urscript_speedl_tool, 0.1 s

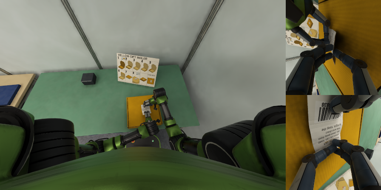R 23 817 326, -67 74 -7, -74 -67 -9, 0, tips 0 -1 141, 12 5 146, -12 5 146. L 31 794 241, -14 55 82, 9 83 -55, 0, tips 0 7 143, 12 -7 145, -12 -7 145. Base. Head 0 62. Camera 893, 0 88 47, 100 0 0

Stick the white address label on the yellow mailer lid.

speedl(in_tool([0.000, 0.000, 0.000, 0.00, 0.00, 0.00]), a=5) # right
rq_move(255) # right
set_thumb([0.000, 0.000, 0.000]) # right
set_index([0.000, 0.000, 0.000]) # right
set_middle([0.000, 0.000, 0.000]) # right
speedl(in_tool([0.000, 0.000, 0.000, 0.00, 0.00, 0.00]), a=5) # left
rq_move(254) # left
set_thumb([0.000, 0.000, 0.000]) # left
set_index([0.000, 0.012, -0.004]) # left
set_middle([0.000, 0.000, 0.000]) # left
set_base([0.000, 0.000, 0.00])
set_head([0.00, 0.00])
